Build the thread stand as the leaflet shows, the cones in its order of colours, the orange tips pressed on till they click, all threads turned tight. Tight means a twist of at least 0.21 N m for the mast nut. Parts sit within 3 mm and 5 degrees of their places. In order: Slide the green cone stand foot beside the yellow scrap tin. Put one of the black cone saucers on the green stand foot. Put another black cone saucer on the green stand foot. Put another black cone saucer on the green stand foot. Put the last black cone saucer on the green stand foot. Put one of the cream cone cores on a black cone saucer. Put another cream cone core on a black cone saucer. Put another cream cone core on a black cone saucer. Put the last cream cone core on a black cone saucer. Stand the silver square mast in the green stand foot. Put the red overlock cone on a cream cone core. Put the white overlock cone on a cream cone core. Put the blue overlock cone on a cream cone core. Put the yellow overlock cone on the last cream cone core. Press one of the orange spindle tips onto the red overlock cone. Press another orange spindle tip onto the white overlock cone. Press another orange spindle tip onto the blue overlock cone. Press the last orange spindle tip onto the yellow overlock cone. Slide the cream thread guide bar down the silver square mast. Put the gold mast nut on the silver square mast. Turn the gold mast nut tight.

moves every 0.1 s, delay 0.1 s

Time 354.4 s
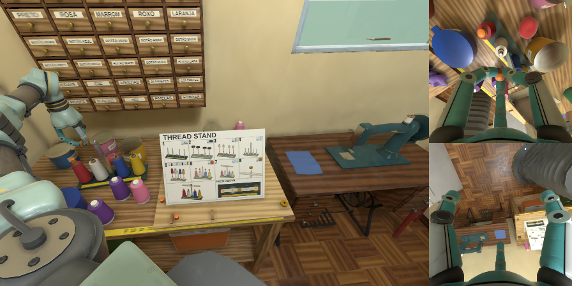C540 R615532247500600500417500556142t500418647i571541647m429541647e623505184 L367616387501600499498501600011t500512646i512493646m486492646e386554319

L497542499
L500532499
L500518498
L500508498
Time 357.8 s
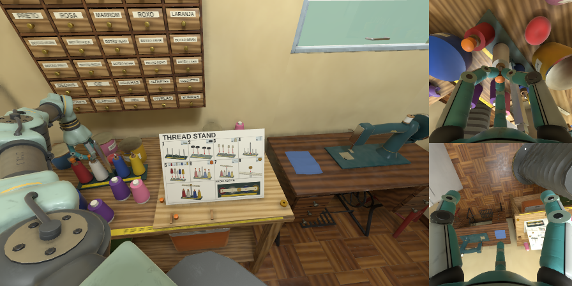C540 R614533247500600500417500556142t500418647i571541647m429541647e622505185 L365634389501600497499503600009t500510645i511495644m486492646e392561328

L499500499
L499500499
hold
hold
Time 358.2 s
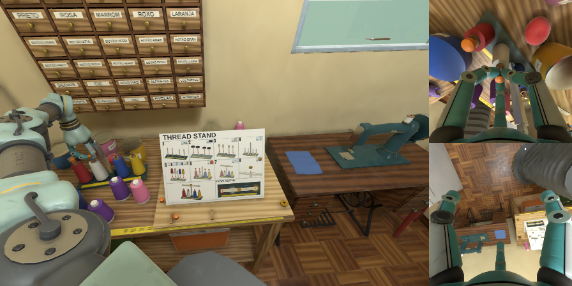C540 R615532247500600500417500556142t500418647i571541647m429541647e623505185 L366634389501600497499503600009t500510644i511495644m486491646e393561327

hold
hold
L500502498
L500504497501500501500
L500505497
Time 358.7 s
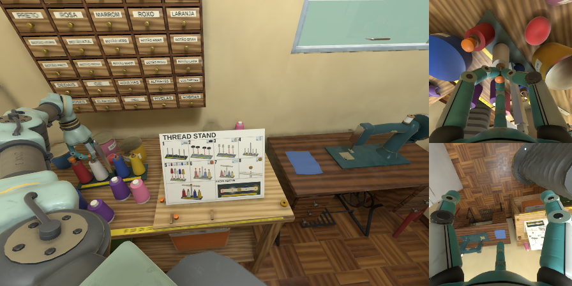C540 R615532247500600500417500556142t500418647i571541647m429541647e623505185 L366634389501600497499503600009t500510644i511495644m486491646e392561327

L500505497501500501500
hold
hold
hold
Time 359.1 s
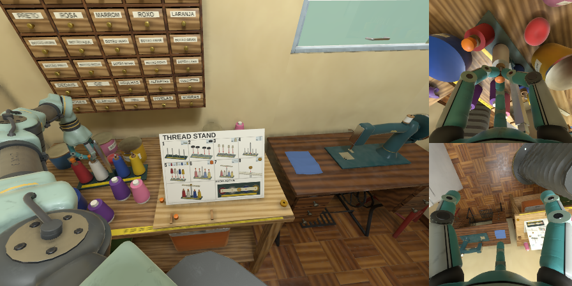C540 R614532247500600500417500556142t500418647i571541647m429541647e622505185 L366634389500600499498501600009t500510644i511496644m487491646e391560326

hold
L500506498
L500509498500500500500
hold
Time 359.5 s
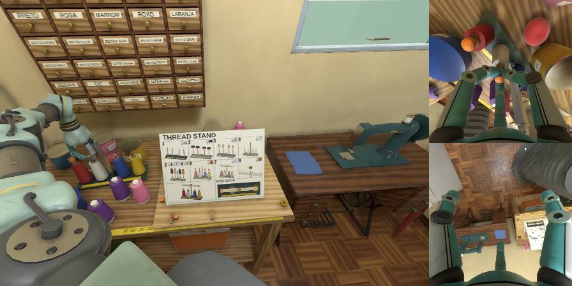C540 R615532247500600500417500556142t500418647i571541647m429541647e622505185 L366634389500600499498501600009t500510644i511497644m487491646e390560326

L500509498
hold
L499509498
hold
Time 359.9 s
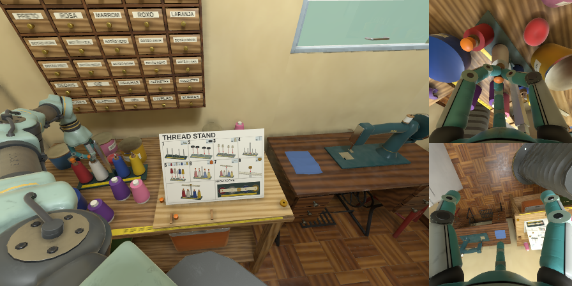C540 R614533247500600500417500556142t500418647i571541647m429541647e622505185 L366635389500600500498500600003t500506642i510503642m493490644e390560326

Lt500483489i470508477m522519478
hold
Lt500513507i499490506m489500506
hold
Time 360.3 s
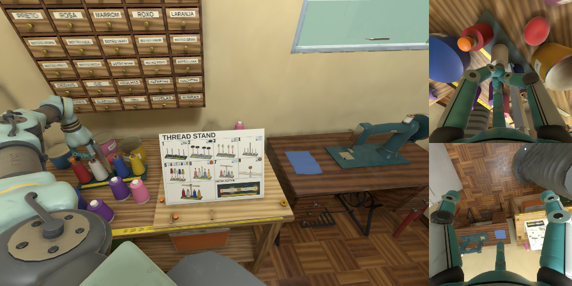C540 R614532247500600500417500556142t500418647i571541647m429541647e622505185 L366635389500600500498500600000t500502640i509505641m499492641e390561326

Li498491505
Li495494502
Lt500491496i486503493m510507494
Lt500479488i474513479m525515481
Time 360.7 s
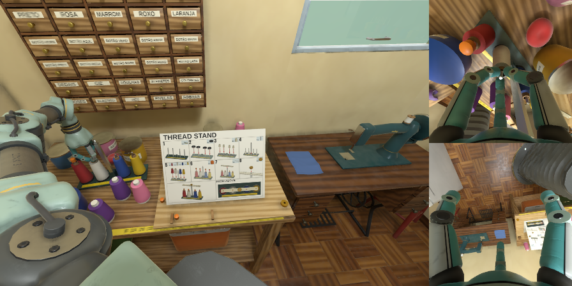C540 R615532247500600500417500556142t500418647i571541647m429541647e623505184 L366637388500600499498501600009t500515647i508497647m488493647e392561325

Lt500471480i466519465m535521467
hold
Li466518466m534520468
hold
